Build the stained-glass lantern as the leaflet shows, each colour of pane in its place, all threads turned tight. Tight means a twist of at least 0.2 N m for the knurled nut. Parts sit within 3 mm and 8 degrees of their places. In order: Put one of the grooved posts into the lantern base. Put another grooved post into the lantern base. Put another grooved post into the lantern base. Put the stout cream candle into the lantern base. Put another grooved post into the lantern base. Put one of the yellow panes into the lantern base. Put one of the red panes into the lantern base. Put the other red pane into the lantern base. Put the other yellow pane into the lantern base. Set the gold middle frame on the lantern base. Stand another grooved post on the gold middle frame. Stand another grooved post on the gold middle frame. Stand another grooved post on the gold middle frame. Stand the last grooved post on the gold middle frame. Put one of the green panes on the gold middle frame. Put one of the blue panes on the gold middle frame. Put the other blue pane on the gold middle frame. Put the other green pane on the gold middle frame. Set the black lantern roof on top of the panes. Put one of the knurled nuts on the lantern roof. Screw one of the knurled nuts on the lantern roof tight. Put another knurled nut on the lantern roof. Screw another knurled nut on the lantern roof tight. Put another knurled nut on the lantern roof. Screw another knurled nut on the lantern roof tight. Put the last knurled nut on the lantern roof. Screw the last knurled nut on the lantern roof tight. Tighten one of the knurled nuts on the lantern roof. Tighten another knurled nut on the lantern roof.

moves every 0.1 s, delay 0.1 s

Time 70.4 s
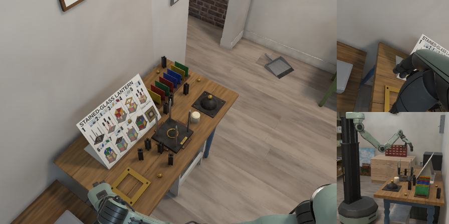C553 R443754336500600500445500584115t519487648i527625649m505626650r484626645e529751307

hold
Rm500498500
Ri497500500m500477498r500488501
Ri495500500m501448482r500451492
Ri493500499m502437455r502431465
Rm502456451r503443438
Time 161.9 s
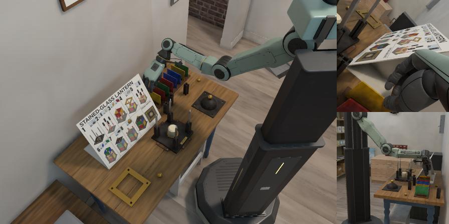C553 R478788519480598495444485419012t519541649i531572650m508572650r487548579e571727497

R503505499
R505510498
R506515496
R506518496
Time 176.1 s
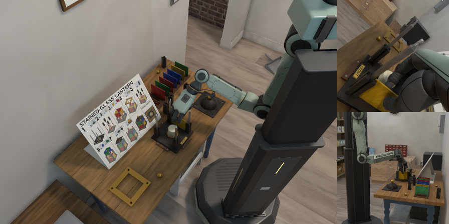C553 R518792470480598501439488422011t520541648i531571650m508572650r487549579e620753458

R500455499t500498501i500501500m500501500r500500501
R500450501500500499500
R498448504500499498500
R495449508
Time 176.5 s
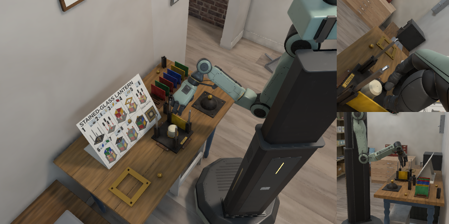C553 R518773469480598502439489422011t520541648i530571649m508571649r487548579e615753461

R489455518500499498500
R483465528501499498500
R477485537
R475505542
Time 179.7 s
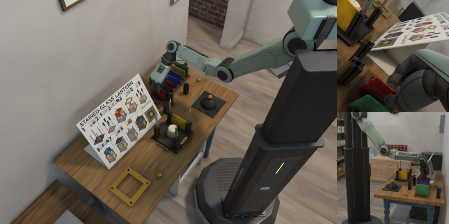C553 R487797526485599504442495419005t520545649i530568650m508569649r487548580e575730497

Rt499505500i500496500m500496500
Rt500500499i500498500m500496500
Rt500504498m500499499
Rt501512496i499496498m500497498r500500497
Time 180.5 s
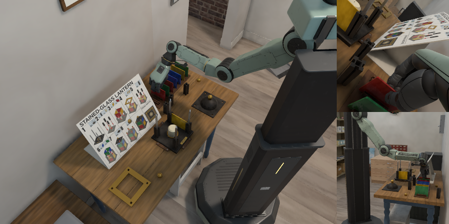C553 R487797526485599504442495419000t520549648i530566649m508566649r487548576e575730497

Rr500500497
Rr500501497
Rr500501497
R500497500
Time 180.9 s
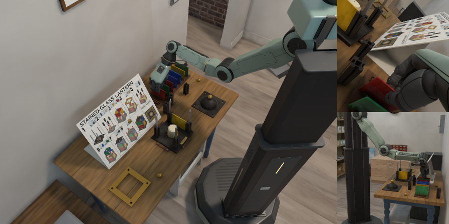C553 R487797526485599504442495419000t520549648i531566650m508566649r487549572e575730497

R500492500r500501497
R500485498500502500500
R500478496500507500500
R501474492500511500500r500502499
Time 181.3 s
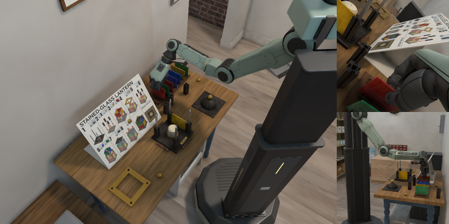C553 R487792526486599505439495421000t520549648i531566650m508566649r487550568e576731497

R502472488499514500500
R501473486499517500500
R501475485500518500500
R501476483500518500500
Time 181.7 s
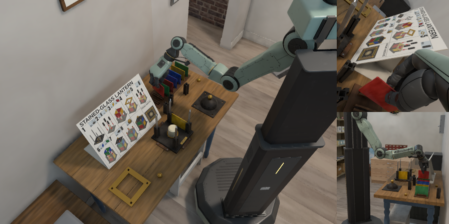C553 R488780521487599508423495437000t520549648i531566650m508566649r487552568e582738489

R501478481500517500500
R501480479499517500500
R501482478499517500500
R501484476500517500500
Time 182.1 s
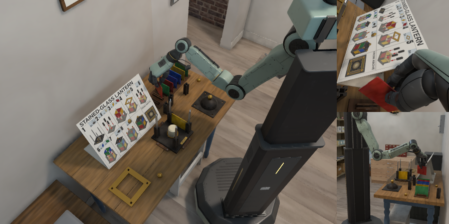C553 R489770512489599510409494460000t520549648i531566650m508566649r487552568e588743481

R502485474500518500500
R502487473500517501500
R502488471500517501500
R502490470500517500500
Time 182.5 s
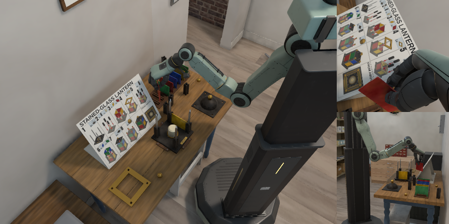C553 R490764501492599513401494486000t520549648i531566650m508566649r487552568e593747472

R502491470500517500500
R501493471500517500500
R501496472500517500500
R501500473500518500500
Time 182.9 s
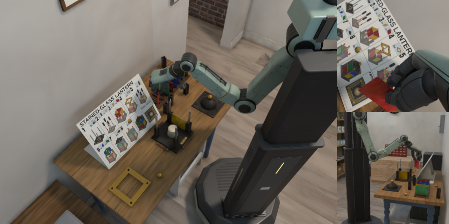C553 R490761488495599515401493513000t520549648i531566650m508566649r487552568e595749464

R502503474500518500500
R502508476500517500500
R501513478500517500500t502517494i497490496
R501515481500516500500
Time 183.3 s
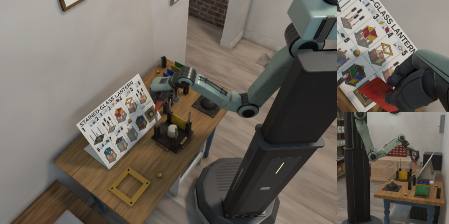C553 R491763477499599515408493540000t520549648i531566650m508566649r487552568e597749458

R501516483500514500500
R501514487500511500500
R501510492500507500500
R500505496500504500500
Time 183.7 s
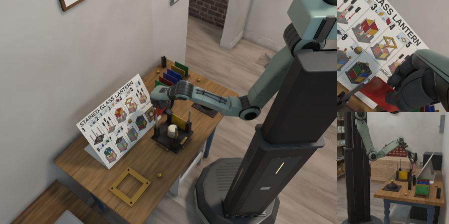C553 R492769470502599515418493557000t519549648i530566650m507566649r487552568e597749454

R500502499
hold
hold
hold
R502500498
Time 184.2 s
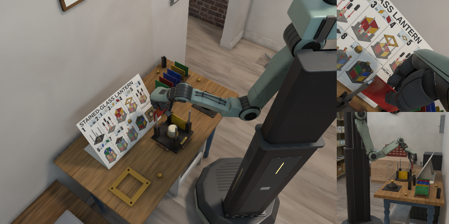C553 R492770469502599515419493559000t519549648i530566650m507566649r487552568e596749453

R505500496499500499500
R508501494499499498500
R509501493499499497500
R507501494
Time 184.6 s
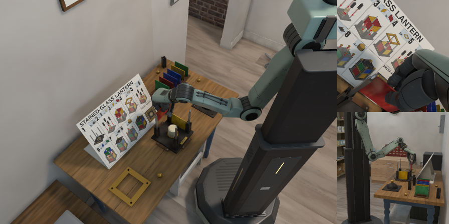C553 R495771467504599514419495558000t519549648i530566650m507566649r487552568e598750453

R504501496499500499500
hold
hold
hold
R501501500
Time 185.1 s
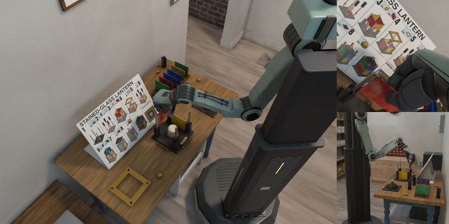C553 R496771466505599513419497558000t519549648i530566650m507566649r487552568e598750453

R501503500
R501505500
R500505500
R500505500
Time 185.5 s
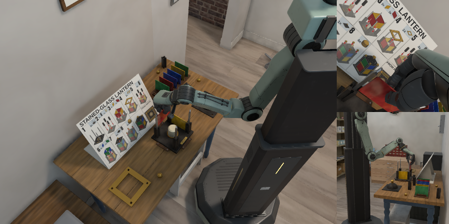C553 R496773466506599513419497558000t519549648i530566650m507566649r487552568e599750453

R500505500
R501506500
hold
R501502501
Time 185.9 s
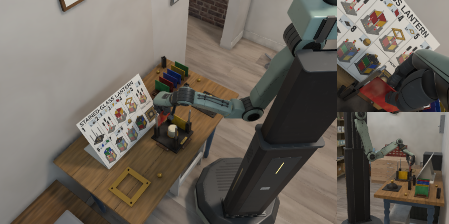C553 R496775466506599513419497558000t519549648i530566650m507566649r487552568e600750453

R500500500
hold
hold
R500502500
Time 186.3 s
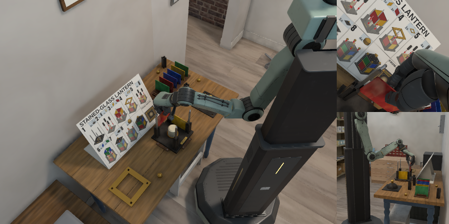C553 R496776466506599513419497558000t519549648i530566650m507566649r487552568e600750453

R500507500
R500514500
R500520500
R501524500
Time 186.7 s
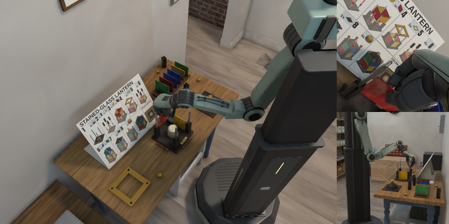C553 R496780466506599513419497558000t519549648i530566650m507566649r487552568e601751453

R501525500
R501523500
R500520500
R500515500
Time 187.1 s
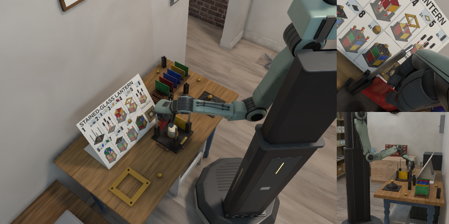C553 R497791466506599513419497558000t519549648i530566650m507566649r487552568e604751454

R500510500
R500505500
hold
hold
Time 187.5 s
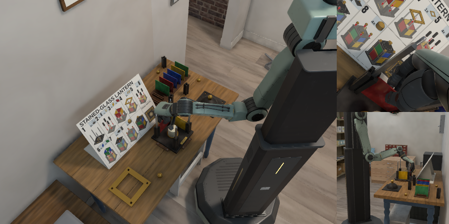C553 R496794466505599513419497558000t519549648i530566650m507566649r487552568e605751454

Rt501511496i499493497m500495498
R501502500t500503499i500498499m500498499
Rt500499500i500501500m500501500
hold
Ri500501500m500501500
R500501500t500499500i500501500m500501500
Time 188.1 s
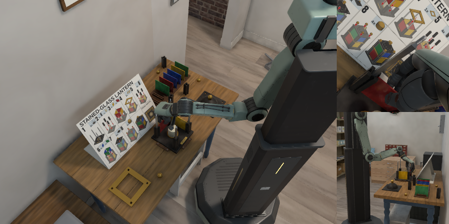C553 R497795466505599513419496558001t519547649i530567650m508567649r487552568e605752454

Rt500497500i500504500m500504500
Rt500492500i500506500m500507500r500498504
Rm500505500r500499506
Ri501502500r500499506
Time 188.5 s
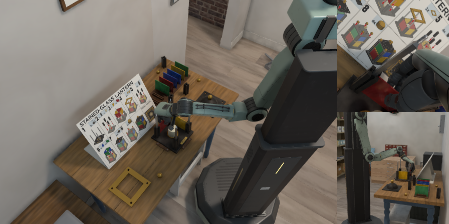C553 R497795466506599513419497558009t519544649i530571650m508572649r487552569e605752454

Rm500499500r500499506
Rr500498505
Rr500498504
Rr500499503
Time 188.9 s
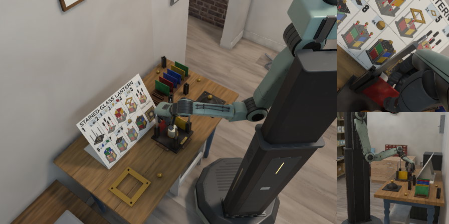C553 R496795466506599513419497558015t519539649i531573650m508573649r487549577e605752454

hold
R500499500t500501500i500499500m501499501
R500495500500498500500t501503499m501500500
R500488500500496500500t501509498i499496499m500497499r500500497
R501478500500494500500t500501500i499500500m500499500r500500499
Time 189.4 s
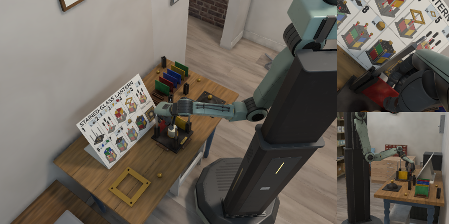C553 R496794466505599513418497557013t519540648i531572650m508572650r487548580e605752454

R501468500500491500500t500504499i499498499m500497499r500500499
R501459500500488500500t500496501i500502501m500501501r500500502
R501453501500486500500i501501501
R500451503500484500500
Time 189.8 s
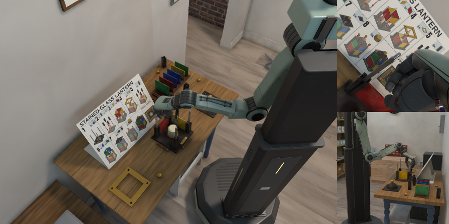C553 R497780466503599514411496545007t520544647i530571649m508570649r487548579e605752454

R500453505500483500500
R500458510500483500500
R500465514500482500500
R500473518500482500500
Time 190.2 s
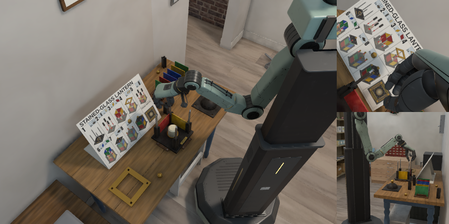C553 R497760468499599515402495521012t520541648i531572650m508572650r487548580e600750456

R500481523500483499500
R500489527499483499500
R500497531499483500500
R500505536500483501500
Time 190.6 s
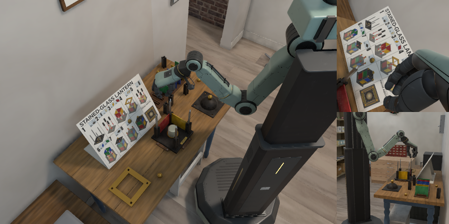C553 R497751478495599514400496494012t520541648i531572650m508572650r487548580e595749462

R501511539500483500500
R501518542500483500500
R500524544500484500500
R500527544500485500500
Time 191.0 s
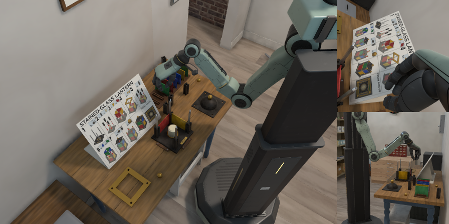C553 R496756495491599512406495467012t520541648i531572650m508572650r487548580e593747471

R500526544500485500500
R501526543500485500500
R501526543500485500500
R500526542500486501500
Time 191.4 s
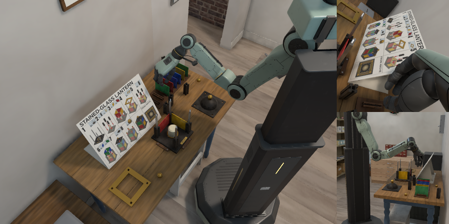C553 R496768514489599509416495446012t520541648i531572650m508572650r487548580e589743482

R500524540501487501500
R500522536501488500500
R500520533501488500500
R500517529501490500500
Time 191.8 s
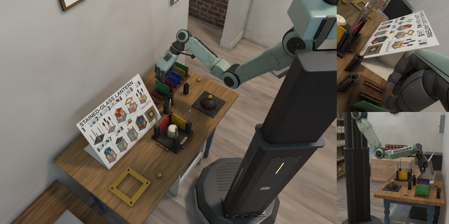C553 R496779532487599506430494429012t520541648i531572650m508572650r487548580e583736495

R500515526501492500500
R501512520500493500500
R501507513500495500500
R500503506
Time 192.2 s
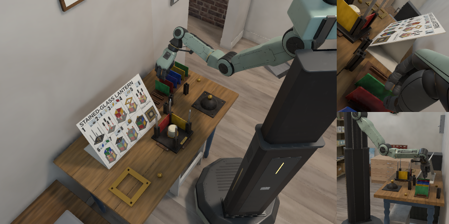C553 R496786543486599503440494420012t520541648i531572650m508572650r487548580e577726506

hold
hold
R503504498501500500500
R505509497
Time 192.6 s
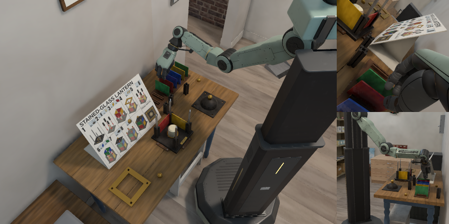C553 R496787545486599504442494419012t520541648i531572650m508572650r487548580e576725508

R506515496
R506518496
R504516497501500500500
R501511499
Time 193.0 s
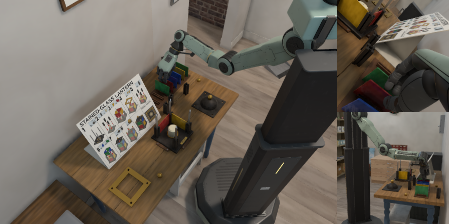C553 R498793543486599504442495419012t520541648i531572650m508572650r487548580e578727506

R500505500
hold
Rt500501501i500497500m500498500
Rt500504501i500494500m500495500
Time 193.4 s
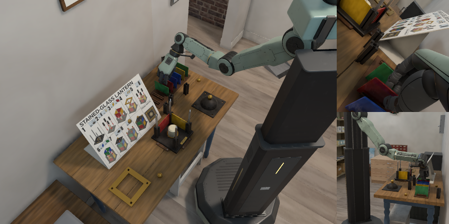C553 R499796543486599505442496419012t520541648i531572650m508572650r487548580e578727506

Rt500505500i500494500m500495500
Rt500506500i500494500m500494500
Rt500506500i500495500m500494500
Rt500501499i499498499m500499499
